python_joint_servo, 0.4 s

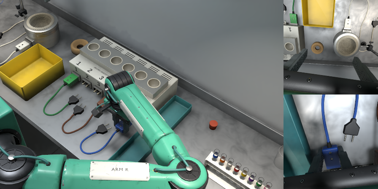R joints 84 47 -89 123 -96 89 -109, 468 -174 855, 0 -1 -100, -9 100 -1, 34. L joints 117 58 -90 102 -71 109 -134, 531 341 1120, 0 0 -100, 0 100 0, 110. Torso joints 543. Camera -23 -751 1869, 47 47 -75, 71 -70 2
right.servo_j([1.463, 0.815, -1.558, 2.144, -1.669, 1.562, -1.906])
right.gripper.move(0.034)
left.servo_j([2.038, 1.019, -1.579, 1.776, -1.241, 1.897, -2.331])
left.gripper.move(0.110)
torso.move(0.543)

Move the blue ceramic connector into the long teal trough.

right.servo_j([1.515, 0.822, -1.514, 2.148, -1.594, 1.611, -1.915])
right.gripper.move(0.024)
